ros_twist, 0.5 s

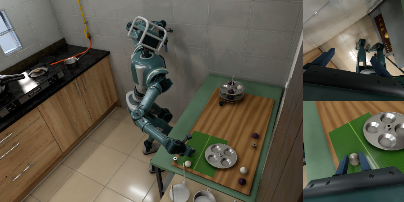R 83 -656 56, 63 32 -71, 45 -89 0, 32. L 251 299 267, 0 0 -100, 0 -100 0, 110. Base. Camera -265 -1489 1143, 14 78 -61, 95 -27 -12

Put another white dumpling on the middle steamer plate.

right_twist: {linear: {x: 0.159, y: 0.126, z: 0.080}, angular: {x: 0.00, y: -0.01, z: 0.02}}
right_gripper: {position: 0.029}
left_twist: {linear: {x: 0.000, y: 0.000, z: 0.000}, angular: {x: 0.00, y: 0.00, z: 0.00}}
left_gripper: {position: 0.110}
cmd_vel: {linear: {x: 0.000, y: 0.000}, angular: {z: 0.000}}
